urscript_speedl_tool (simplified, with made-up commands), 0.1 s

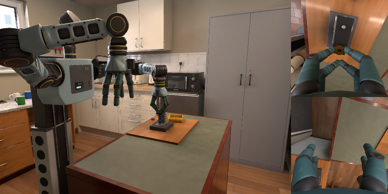R -86 109 612, 0 100 0, 27 0 96, 112, tips 19 -66 131, 19 66 131, -19 66 131, -19 -66 131. L 75 264 1049, 0 100 0, 95 0 -32, 16, tips 19 16 131, 19 -17 131, -19 -4 128, -19 5 128. Base. Camera 1253, 0 18 98, 100 1 0

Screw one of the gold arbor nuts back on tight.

right: speedl(in_tool([0.000, 0.000, 0.000, 0.00, 0.00, 0.00]), a=5)
right: rq_move(0)
right: set_thumb([0.000, 0.000, 0.000])
right: set_index([0.000, 0.000, 0.000])
right: set_middle([0.000, 0.000, 0.000])
right: set_ring([0.000, 0.000, 0.000])
left: speedl(in_tool([0.008, -0.033, 0.000, 0.05, -0.01, 2.12]), a=5)
left: rq_move(252)
left: set_thumb([0.000, 0.000, 0.000])
left: set_index([0.000, 0.000, 0.000])
left: set_middle([0.000, 0.000, 0.000])
left: set_ring([0.000, 0.000, 0.000])
set_base([0.000, 0.000, 0.00])
